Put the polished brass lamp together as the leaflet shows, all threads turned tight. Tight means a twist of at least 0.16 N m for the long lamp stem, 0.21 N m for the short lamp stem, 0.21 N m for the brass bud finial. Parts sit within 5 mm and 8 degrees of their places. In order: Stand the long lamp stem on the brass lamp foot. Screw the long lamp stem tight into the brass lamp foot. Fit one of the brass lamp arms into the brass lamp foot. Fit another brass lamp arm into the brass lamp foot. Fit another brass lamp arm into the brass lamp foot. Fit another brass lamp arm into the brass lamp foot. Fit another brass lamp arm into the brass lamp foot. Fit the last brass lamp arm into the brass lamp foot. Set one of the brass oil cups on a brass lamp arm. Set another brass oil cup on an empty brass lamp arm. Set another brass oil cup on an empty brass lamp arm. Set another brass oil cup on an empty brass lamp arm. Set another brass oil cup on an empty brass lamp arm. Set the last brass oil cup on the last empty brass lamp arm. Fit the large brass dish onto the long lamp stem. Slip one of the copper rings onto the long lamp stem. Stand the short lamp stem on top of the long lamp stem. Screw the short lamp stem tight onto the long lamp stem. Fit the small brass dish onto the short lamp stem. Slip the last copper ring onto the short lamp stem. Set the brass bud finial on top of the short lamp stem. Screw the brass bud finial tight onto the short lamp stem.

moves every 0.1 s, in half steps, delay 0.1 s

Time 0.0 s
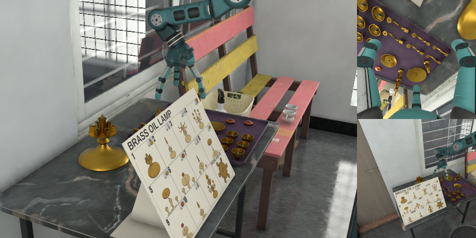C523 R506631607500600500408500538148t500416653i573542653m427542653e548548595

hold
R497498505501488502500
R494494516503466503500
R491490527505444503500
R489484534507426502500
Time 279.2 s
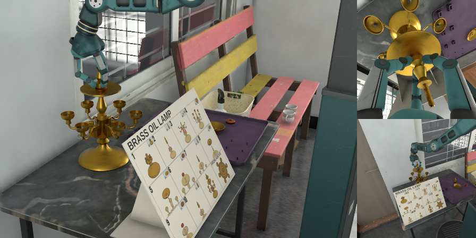C523 R446615578526596502596474512022t500482650i519511652m484510651e513544575

hold
Rt500522488i468481477m530484479
R504498503501498497500t500508497i488493495m511494495
Rt500499500i500500501m499500500
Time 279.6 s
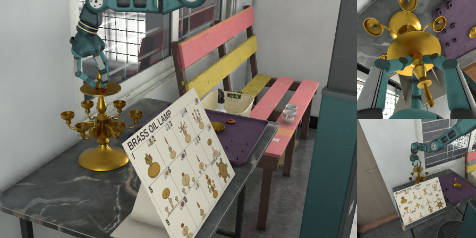C523 R446615578526597502596474510023t500482650i519511652m483510652e513545575

R504498503501498497500t500499500i501501500
R503500501t500499499i501501499m499500499
R503500501502498499500t500499499i502501499m499500499
R503500501500498500500t500495500i505503500m495503500
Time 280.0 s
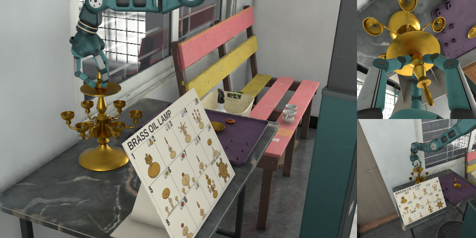C523 R446615578527596502596473511028t500479651i521512652m481511652e513544575

R503500501500494500500t500490501i506504500m491505500
R502500499500476500500t500490501
R501500497498456501500t500495501m496502500
R504500498493432512500
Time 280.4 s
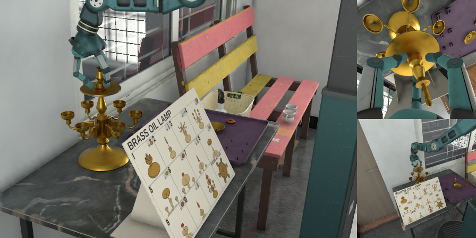C523 R446615578526596506594473523045t500469652i526515652m473516652e513545575

R504500500486416525500
R508500503479414530500
R506498504477426525500
R504498503483456515500
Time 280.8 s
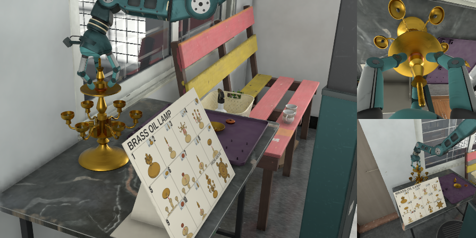C523 R447615578505600505568493573046t500469652i527516652m473516652e520554578

R498500501
hold
hold
Rt500502500i498499500m501499500
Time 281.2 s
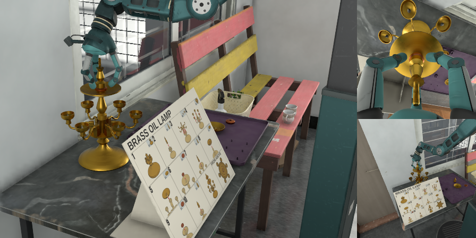C523 R446615578500600500558500582046t500469652i527516652m473516652e522554581

Rt500508500i493496500m506496500
R501498502500502500500t500511500i490494500m509495500
Rt500511500i490494500m509495500
Rt500503499i496498499m504498499
